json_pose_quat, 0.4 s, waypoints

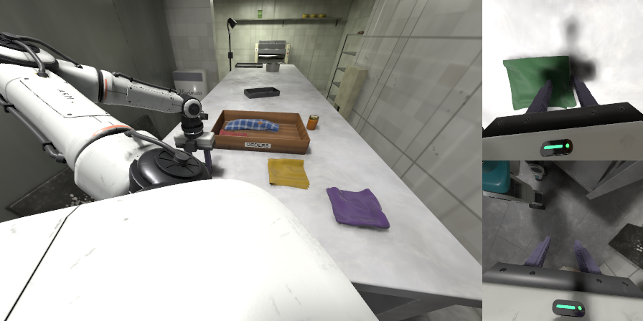R 320 -275 129, 0 0 -100, 100 0 0, 61. L 94 587 17, 0 0 -100, 90 -43 0, 54. Base. Head 72 38. Camera 97 82 444, 24 75 -62, 95 -31 0
{"right": {"position": [0.320, -0.275, 0.129], "rotation": [0.000, 0.706, 0.709, 0.000], "gripper": 0.061}, "left": {"position": [0.094, 0.587, 0.017], "rotation": [0.001, -0.845, -0.535, 0.001], "gripper": 0.054}, "base": [0.000, 0.000, 0.000], "head": [1.257, 0.663]}

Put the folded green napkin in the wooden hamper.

{"right": {"rotation": [0.001, 0.706, 0.709, -0.001]}, "left": {"position": [0.094, 0.587, 0.011]}}
